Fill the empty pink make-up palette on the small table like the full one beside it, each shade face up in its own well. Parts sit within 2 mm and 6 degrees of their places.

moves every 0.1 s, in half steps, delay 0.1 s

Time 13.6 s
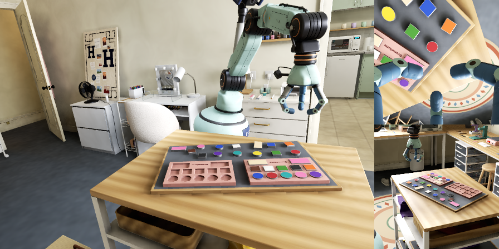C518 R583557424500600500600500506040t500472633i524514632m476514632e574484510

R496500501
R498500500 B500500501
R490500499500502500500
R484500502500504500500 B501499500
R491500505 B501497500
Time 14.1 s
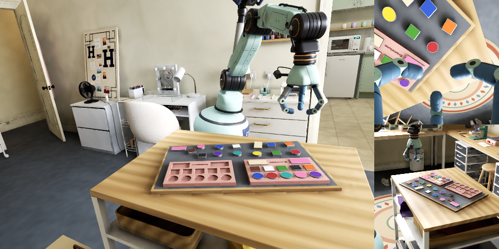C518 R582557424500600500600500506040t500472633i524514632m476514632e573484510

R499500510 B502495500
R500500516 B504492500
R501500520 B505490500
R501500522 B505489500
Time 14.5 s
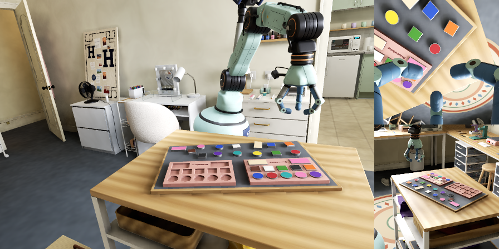C518 R581557425500600500600500505040t500472633i524514632m476514632e573481510

R500500528 B505488500
R500500530 B506487500
R502500530 B507486500
R502500530 B507486500
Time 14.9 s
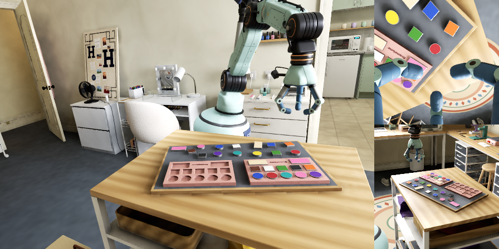C518 R580557425500600500600500505040t500472633i524514632m476514632e573476509

R502500530 B506487500
R500498530 B506487500
R500500528 B506488500
R501502522 B505489500
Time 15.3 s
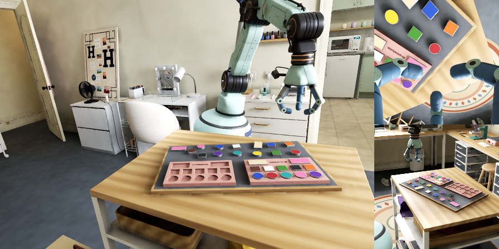C518 R581557425500600500600500505040t500472633i524514632m476514632e573473508

R501500520 B504491500
R499498518 B503492500
R500498514 B503494500
R501500506
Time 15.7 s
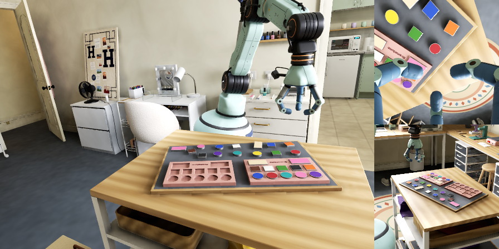C518 R580557424500600500600500505040t500472633i524514632m476514632e573471508

hold
hold
hold
hold
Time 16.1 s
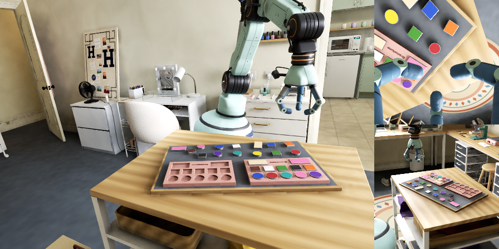C518 R581557425500600500600500505040t500472633i524514632m476514632e573471508

R500500500
hold
hold
R500502500
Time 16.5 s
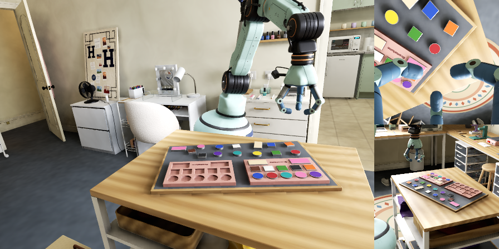C518 R581557425500600500600500505040t500472633i524514632m476514632e573471508

R500516500
R500536498498500500500
R499564496
R501590496
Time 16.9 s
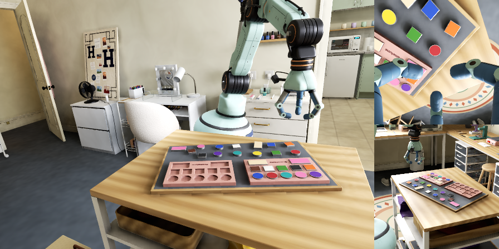C518 R581562424500600499600500505040t500472633i524514632m475514632e573471507

R501602496
R499600496
R500576498
R500546498
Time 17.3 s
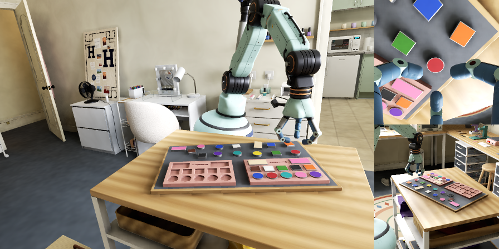C518 R581583423500600500600500505040t500472633i525514632m475514632e575476499

R500522500
R500506500
hold
hold
R500508498
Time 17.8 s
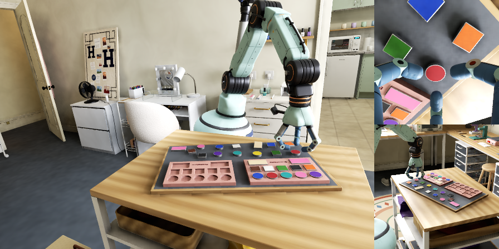C518 R581588423500600499600500505040t500472633i525514632m475514632e575478497

R500518498
R500520500500502500500
R500514500
R500506500
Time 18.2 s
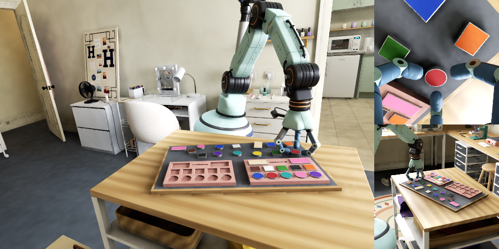C518 R581591423500600499600500504040t500472633i525514632m475514632e575479495

hold
hold
Rt500506500i495497500m505497500
Rt500501500i499500500m501500500
Rt500503499i496498498m504498498
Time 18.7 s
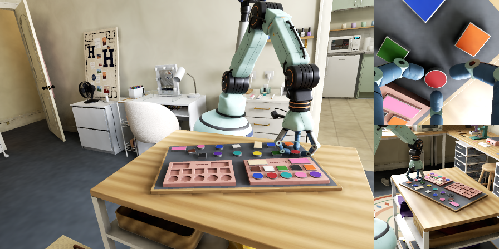C518 R581591423500600499600500504036t500475633i523513632m477513632e575480495

Rt500503500i496498500m504498500
hold
hold
Rt500503500i496498500m504498500
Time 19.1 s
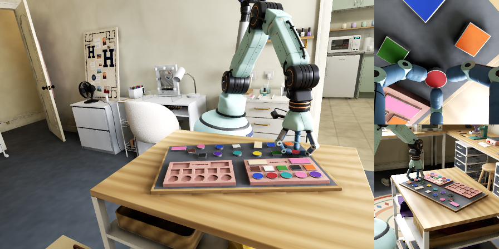C518 R581591423500600499600500504027t500478632i519511632m481511632e575480495

Rt500503500i497498500m503498500
Rt500503500
Rt500500499i498499499m502499499
Rt500502498i496498497m505497497
hold
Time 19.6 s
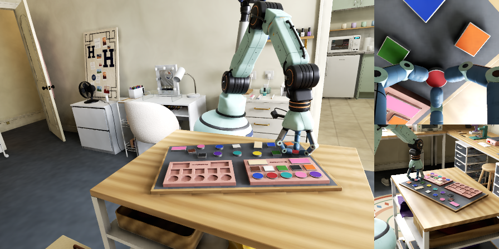C518 R581591423500600499600500504024t500479633i517510632m483510633e575480495

Rt500504498i495497497m505497497
R500494500m506497497
R498484498t500505498i494496497m507496497
R487474496i493496496m507496496
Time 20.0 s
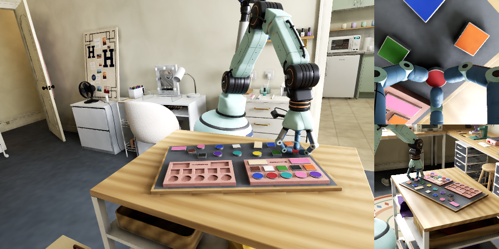C518 R581590423500600499600500504024t500479632i517510632m483510632e575480495

R471472492
R443476482
R420482475
R409492471
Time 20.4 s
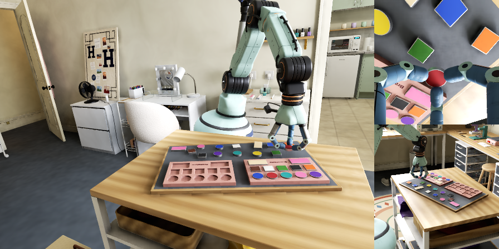C518 R572585420500600499600500504024t500479633i517509632m483510633e572478496

R403498470t500506497m508495495
R403500470
R401500470
R402500468
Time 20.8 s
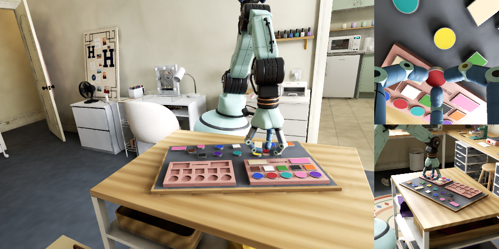C518 R548584412500600499600500504024t500479633i517510632m483510633e561482489

R405500469
R403500470
R403500470
R400500468
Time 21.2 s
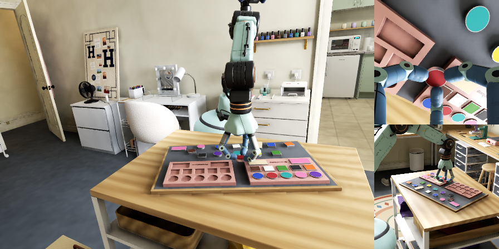C518 R529584406500600499600500504024t500479633i517510632m483510633e553487484

R403502470
R403504470
R403506470
R407508471
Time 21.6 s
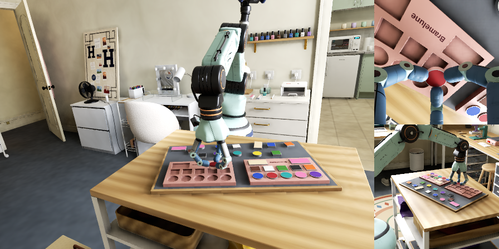C518 R508584399500600500600500504024t500479633i517510632m483510633e540497478

R411512473
R432512480
R460508486
R483502492
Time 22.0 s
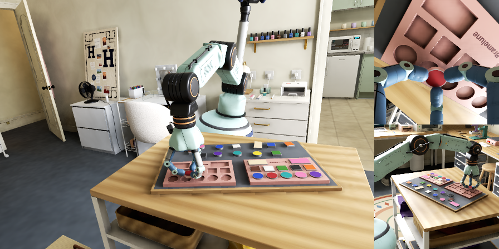C518 R491586394500600500600500504024t500479633i517510632m483510633e528511473

hold
hold
hold
R498502500
R496504503502498500500
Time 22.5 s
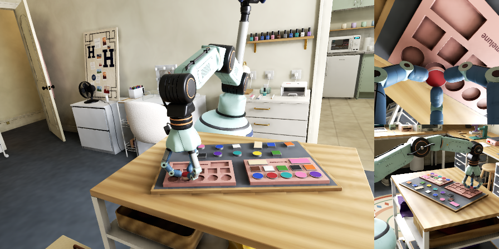C518 R490587393500600499600500504024t500479633i517510632m483510633e526514472

R496506503
R498508500
R500508500
R500508500
